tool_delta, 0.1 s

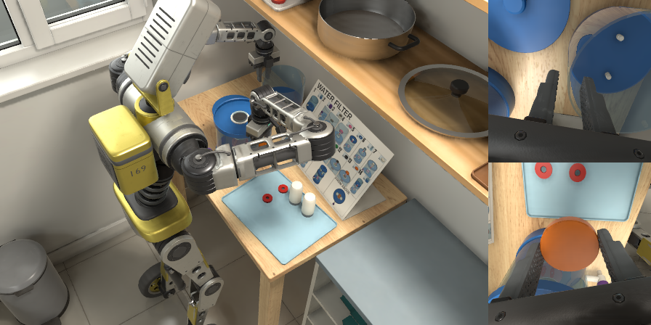R 54 1157 1084, 0 100 0, -58 0 -81, 59. L 74 1204 1494, 0 100 0, 89 0 46, 25. Base. Camera 2134, 0 75 66, 100 0 0

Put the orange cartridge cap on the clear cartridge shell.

R460468482500500466490 L500500500 B500500500
